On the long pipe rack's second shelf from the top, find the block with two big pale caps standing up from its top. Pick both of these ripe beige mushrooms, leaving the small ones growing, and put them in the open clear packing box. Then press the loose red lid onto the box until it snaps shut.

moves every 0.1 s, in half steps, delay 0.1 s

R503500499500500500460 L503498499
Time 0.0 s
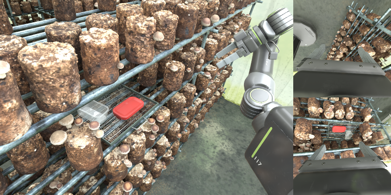C538 R571580414433573512470488405110e641573464 L493691253480590538407470522110e573668239

R497504491497496498460
R487510477492490494460
R470520458485482490500
R454530438478472486500
R446538426472468484460
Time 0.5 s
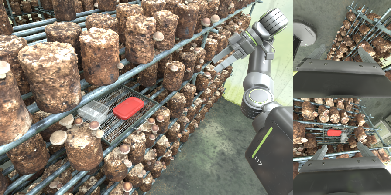C538 R564585405439579495482479404086e632571466 L493691253480590538407470522110e573668239

R443540419465466484500
R446536416458468484500
R447532417452472485500
R451526422450476488500
R452520427448480492500
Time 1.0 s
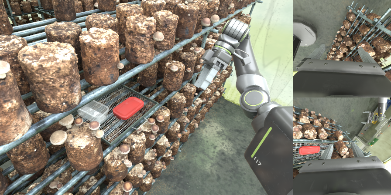C538 R550594385456577453500448415060e611574470 L493691253480590538407470522110e573668239

R452516435445486492500e432558512
R457514442445490492500e478528504
R463508454446496495500e504498501
R466502468447502496500e495518504
R468498479448506495500
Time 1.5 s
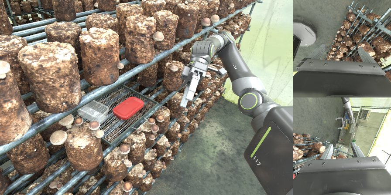C538 R536598370468545417502413451060e598585473 L493691254480590538407470522110e573668239

R466498487446508495500
R464498496444510494500
R468494505445512492500
R473490511447514493500
R477490516447514493500
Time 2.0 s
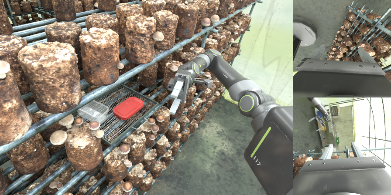C538 R526597367461500408494400502060e591608476 L493691254480590538407470522110e573668239

R480490520450514493500
R479492524452514492500
R479492524456512495500
R487494520467508495500
R494496513479504496500
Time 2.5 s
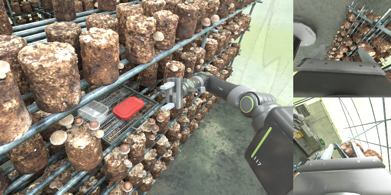C538 R518596373449463422490412547060e589639471 L493691253480590538407470522110e573668239

R499496509485504497500
R496496509484504499500
R496496509484504499500
R493496510485504497500
R491496513479504496500
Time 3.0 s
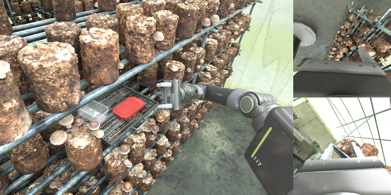C538 R516595375446453431490422561060e588652465 L493691253480590538407470522110e573668239

R482496519463506495500
R473498526451508491500
R469500525447510489500
R464504522446510488500
R460508517447510486500
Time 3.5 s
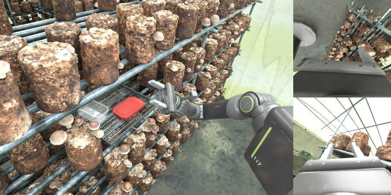C538 R508595381437435458490453588060e585674446 L493691253480590538407470522110e573668239

R455512513449510483500
R448518509449512478500
R441522502453514473500
R434524495457514467500
R427528487461514462500
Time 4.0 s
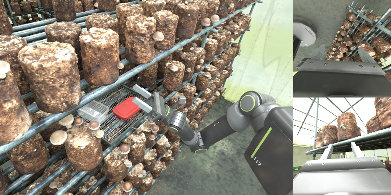C538 R493600383421439498497501600060e579690408 L493691253480590538407470522110e573668239

R422532480467514456500
R421532474473514453500
R422532470480514451500
R426532467487514448500
R432532465492514444500
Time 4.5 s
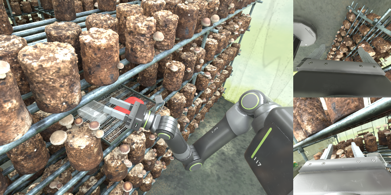C538 R470609376404481522517524596060e563682379 L493691253480590538407470522110e573668239

R439530465496514445500
R448528466500514445500
R457526471504514447500
R468520476504514455500
R478516483504510464500
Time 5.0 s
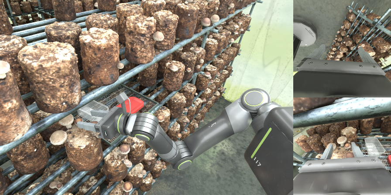C538 R454617366411529535539509591060e544661367 L493691253480590538407470522110e573668239

R488510489502506475500
R496504495501504484500
hold
hold
R502500504
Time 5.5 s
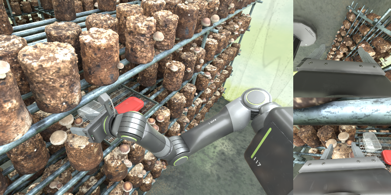C538 R452619363419543540545500589060e538651364 L493691253480590538407470522110e573668239

hold
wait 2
R507498504
hold
R504498505
hold
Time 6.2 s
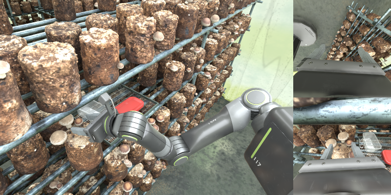C538 R452619363419543540545500590060e538651365 L493691253480590538407470522110e573668239

hold
R486504514
R468508527502500501500
R458514534
R454516537
R460516531
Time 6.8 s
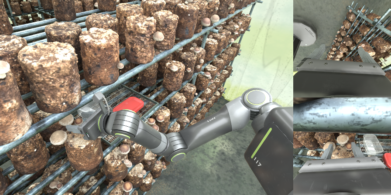C538 R445621367419542541545499590060e536650369 L493691253480590538407470522110e573668239

R470514521
R476512515
R479510513
R489506509
hold
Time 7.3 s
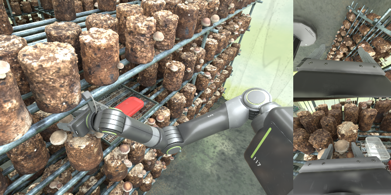C538 R436626373419542541545499589060e533647375 L493691253480590538407470522110e573668239

hold
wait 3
R503498502
R504496501
hold
R503498502
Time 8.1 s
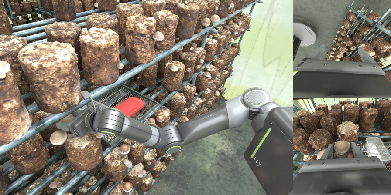C538 R435626373419542541545500590060e533647375 L493691253480590538407470522110e573668239

hold
R503498502498500499497
R503498502
hold
hold
R503498502502500501497
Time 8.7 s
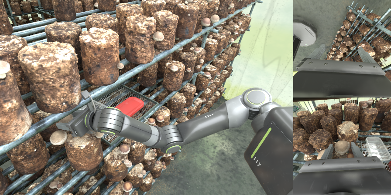C538 R435626373419543540544500590057e533647375 L493691253480590538407470522110e573668239

hold
R503500502500500500497
hold
R503498502499500502497
hold
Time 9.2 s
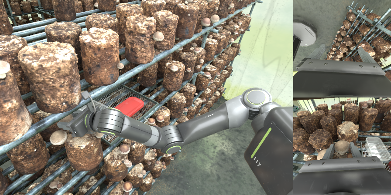C538 R435626373419542541545499590051e533647375 L493691253480590538407470522110e573668239

R503498502500500500497
hold
R503498502500500500497
hold
R503498502500500500497
R503498502500500500497
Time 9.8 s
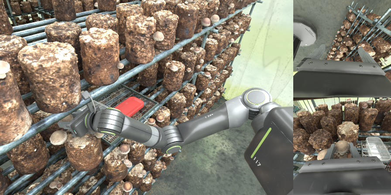C538 R435626373419542540545500590045e533647375 L493691253480590538407470522110e573668239

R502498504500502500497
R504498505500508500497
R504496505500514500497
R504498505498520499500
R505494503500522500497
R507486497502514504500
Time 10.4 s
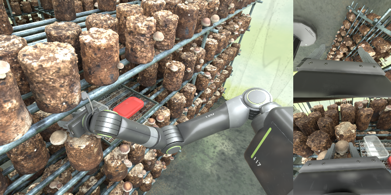C538 R435625373423543548553500585044e532644372 L493691253480590538407470522110e573668239

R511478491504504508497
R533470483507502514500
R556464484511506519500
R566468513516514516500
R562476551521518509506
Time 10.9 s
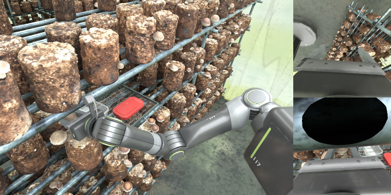C538 R442619370424532556560501580046e535647366 L493691253480590538407470522110e573668239

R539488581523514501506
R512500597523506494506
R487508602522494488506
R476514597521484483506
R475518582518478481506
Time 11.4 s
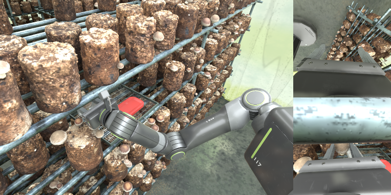C538 R449617390428519566565485575048e538656376 L493691253480590538407470522110e573668239

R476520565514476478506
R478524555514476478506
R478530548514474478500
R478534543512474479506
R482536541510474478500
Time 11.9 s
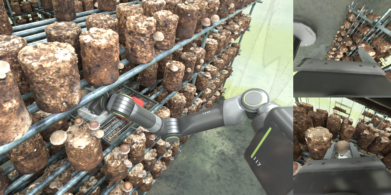C538 R441624408419526552541461583045e538657399 L493691253480590538407470522110e573668238

R485538541507474476500
R486538539505474474506
R490538537502474475500
R493540536501476474500
R494540534499476473500
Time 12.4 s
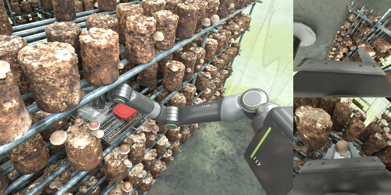C538 R436635419416542534509450586043e540654416 L493691253480590538407470522110e573668239

R498536532495478475500
R499528526496482481500
R503518517496488488500
R504506505497494493500
R504500501
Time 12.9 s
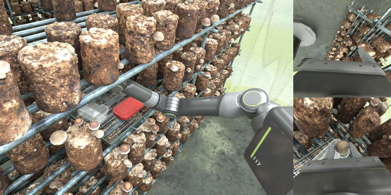C538 R434645427421560517483453587043e541648425 L493691253480590538407470522110e573668239

hold
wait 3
R504498498
hold
hold
R502518497499500494500
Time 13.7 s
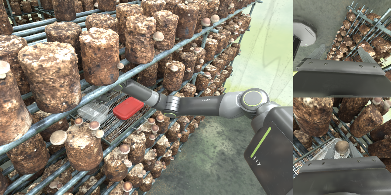C538 R434645427422561516482453587043e541648426 L493691253480590538407470522110e573668239

R501542498498500489500
R503550499497500483500
R503548499496500478500
R504542498493500474500
R507538497494500472500
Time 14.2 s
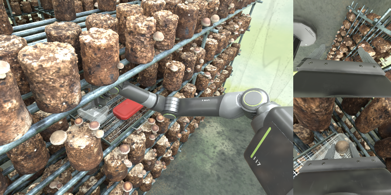C538 R434656427430570515476458588043e539647423 L493691253480590538407470522110e573668239

R506528499496500478500
R506516499497500486500
R507508500498500492500
R507504500
hold
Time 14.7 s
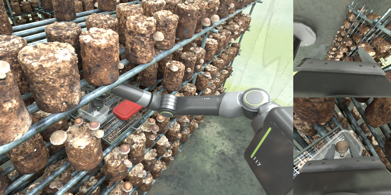C538 R434662427444582512469466589043e535642419 L493691253480590538407470522110e573668239

hold
R503500499500500500510
R503498499500500500506
hold
hold
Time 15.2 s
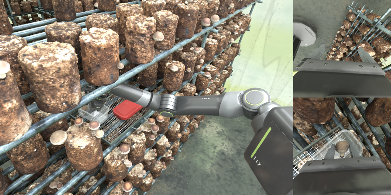C538 R434663427444582512469467589043e535641419 L493691253480590538407470522110e573668239

hold
hold
R507494497
R517480497501500503500
R525464495501500506500
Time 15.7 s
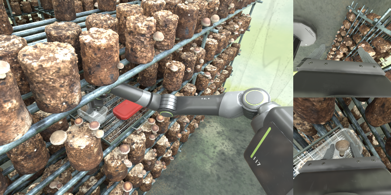C538 R434662427444582512469467589049e535642419 L493691253480590538407470522110e573668239

R522454496503500514500
R514450497506500523500
R507452497506500531500
R504452491507500533500
R508448469509502533500
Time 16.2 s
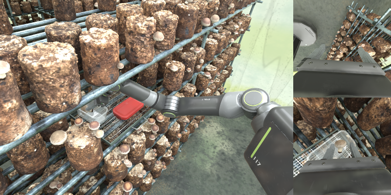C538 R438651426431571514476459588049e540648425 L493691253480590538407470522110e573668239

R515446445508502532500
R522450435506502531500
R525452433503504528500
R532452435498506525500
R535448437492506523500
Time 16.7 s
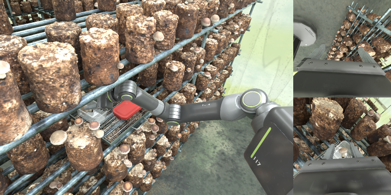C538 R442638412414547520492449585049e544658419 L493691253480590538407470522110e573668239

R537446433488506521500
R534446427484504521500
R525448418478500519500
R515456409476496515500
R503472401478494507500
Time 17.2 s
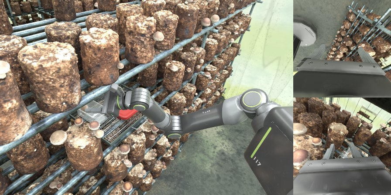C538 R450623392407531518505461592049e542663404 L493691253480590538407470522110e573668239

R494490400481494497500
R492506408482496483500
R490514417487498472500
R495518425491502467500
R502516429491504470500
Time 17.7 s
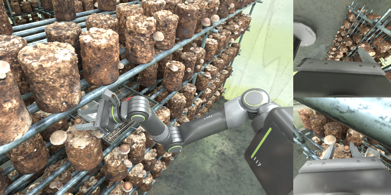C538 R448622366410542509499477597049e538657382 L493691253480590538407470522110e573668239

R502510439493504478500
R501504455496504488500
R501500477496502495500
hold
hold
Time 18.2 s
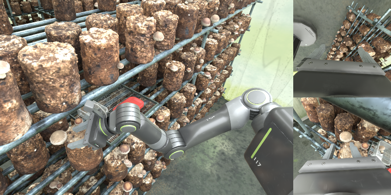C538 R448624351419557510499483599049e535648370 L493691253480590538407470522110e573668239

hold
hold
hold
R502500504
R503500507
hold
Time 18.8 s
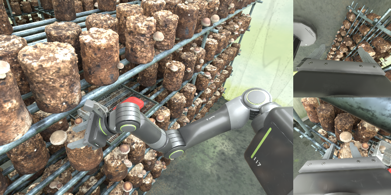C538 R448625351419557509499483599049e535648370 L493691253480590538407470522110e573668239

hold
hold
R486502510500500500515
R468506519
R460512524
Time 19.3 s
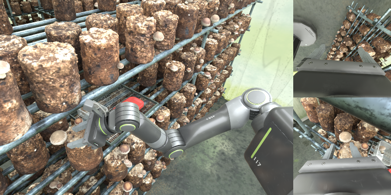C538 R446625352419558509499483599049e534648371 L493691253480590538407470522110e573668239

R460516524
R466516518
R474516509
R478514504
R481512504
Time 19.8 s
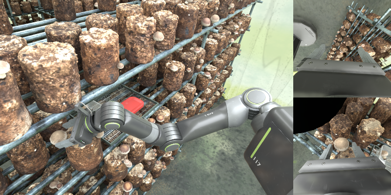C538 R436630357419558509499483599064e532645375 L493691253480590538407470522110e573668239

R491508503
hold
hold
hold
hold
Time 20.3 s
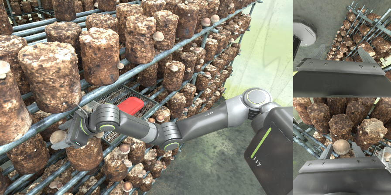C538 R433632357419558509499483599064e532644376 L493691253480590538407470522110e573668239

hold
R502498501500500500497
hold
R503498502
hold
R505498503500500500497
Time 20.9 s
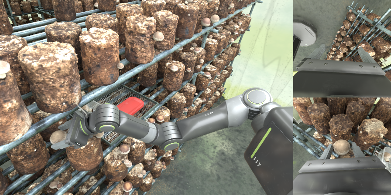C538 R432632357419558509499483599061e531644376 L493691253480590538407470522110e573668239

R503498502500500500497
R503498502500500500497
R503498502500500500497
R503498502500500500497
R503498502500500500497
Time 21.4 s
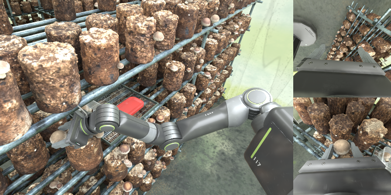C538 R432632357419558509499483599054e531644376 L493691253480590538407470522110e573668239

R504498505499500502497
R504498505
R504498505500500500497
R504498505500500500497
R504498505500504500497
R504498505500512500497
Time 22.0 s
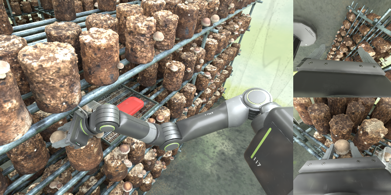C538 R432632357419557509499483599050e532644376 L493691253480590538407470522110e573668239

R504496505500518500497 L503498502
R505496503502522501497
R506490506501518503497
R508482510498510506497
R509474518498502511497
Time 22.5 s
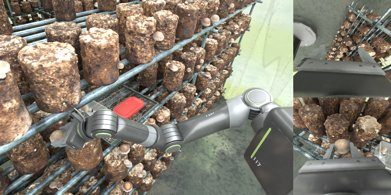C538 R433631358421557522514483597048e532642371 L493691253480590538407470522110e573668239

R511470527497496515500
R512478532497494515497 L505496503
R509484533497494515500
R509484533498494513497
R509486533500492514500
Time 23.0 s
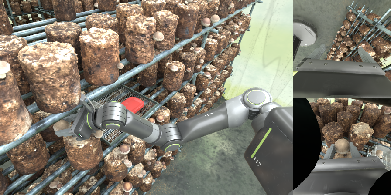C538 R435625365413546517513487598047e533647377 L494691253480590538407470522110e573668238

R508482534501492517497
R508480539502494518500
R508478546504492519500
R505478554507490522497
R505478565512490525500
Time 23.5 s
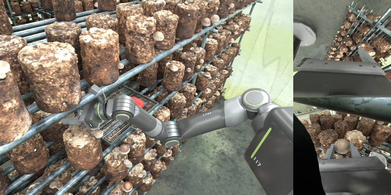C538 R436620375405531511507487599047e536654388 L493691253480590538407470522110e573668239

R503480574517488525500
R501488582521488519500
R497502587525490509500
R497518584524490499500
R494530578521488487500
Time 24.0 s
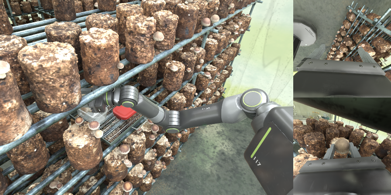C538 R435619397401514505500469595047e541659411 L493691253480590538407470522110e573668239

R492538567514486478500
R492546555508484474500
R495548540499484473500
R498544528490482472500
R503538517483480475500
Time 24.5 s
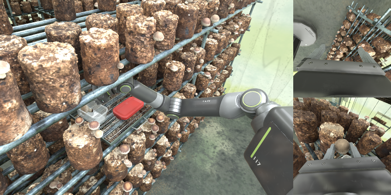C538 R432631412407535492478464591047e544652428 L493691253480590538407470522110e573668239

R511532509479480477500
R517526507478480478500
R524520507479480481500
R536516507481478482500
R550516504485476483500
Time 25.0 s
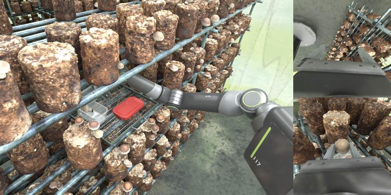C538 R436639416420550466455489589047e545646436 L493691253480590538407470522110e573668239

R549516502491478484500
R540512498496482488500
R526504498498488492500
R512500496
hold
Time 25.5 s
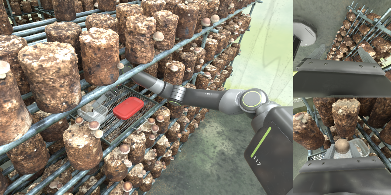C538 R445643417433555451441500581047e549644442 L493691253480590538407470522110e573668239

R504498498
hold
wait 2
R505496496
hold
hold
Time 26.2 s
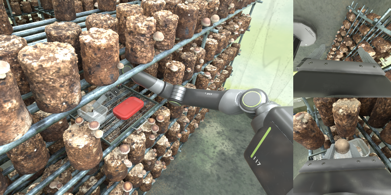C538 R446643416433556451441500581047e549644442 L493691253480590538407470522110e573668239

hold
R504500498506496502500
R504502498513490506500
R505504496518484509500
R505508496522482510500
R504510498525480509500
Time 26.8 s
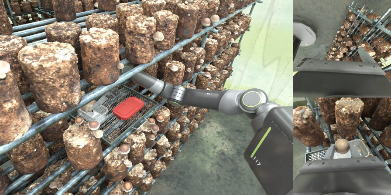C538 R446644416434557451436491576047e549644442 L493691253480590538407470522110e573668239

R506510499527480511500
R506512499528480509500
R506516499527480506500
R504518498528480502500
R506522499529482496500
